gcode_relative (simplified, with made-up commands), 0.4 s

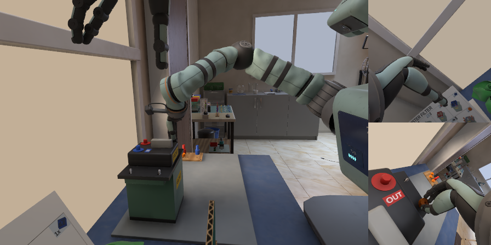R 572 -179 195, -1 0 -100, 24 -97 -1, 14, tips 13 25 105, 20 54 106, 5 51 105. L 537 240 445, 34 0 -94, -94 0 -34, 81, tips 13 10 103, 18 -89 104, 3 -90 105. Base. Camera 426 501 413, 15 -96 -22, -99 -15 -4

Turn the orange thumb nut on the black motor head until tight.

T1 G91 G1 X-2.1 Y-0.8 Z6.6 A0.2 B-0.4 C42.6 S32.0
T1 M100 (thumb) 0.0 -3.1 0.0
T1 M100 (index) 0.0 3.1 0.0
T1 M100 (middle) 0.3 3.2 -1.0
T2 G91 G1 X-0.1 Y-0.5 Z0.1
